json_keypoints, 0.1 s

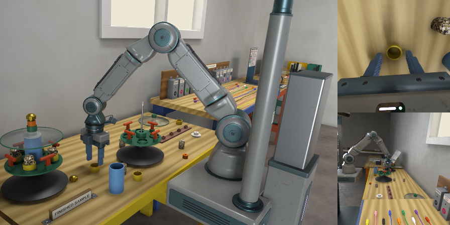R 511 228 48, 0 0 -100, -100 -5 0, 51. Base. Camera -296 884 570, 56 -78 -29, -80 -60 7
{"arm": {"points": [510.1, 227.6, 168.2, 546.4, 229.9, 48.4, 475.1, 226.2, 48.0]}, "base": [0.0, 0.0, 0.000]}

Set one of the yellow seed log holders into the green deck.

{"arm": {"points": [510.3, 227.7, 152.1, 546.4, 230.0, 32.2, 475.1, 226.3, 31.9]}, "base": [0.1, 0.0, 0.000]}
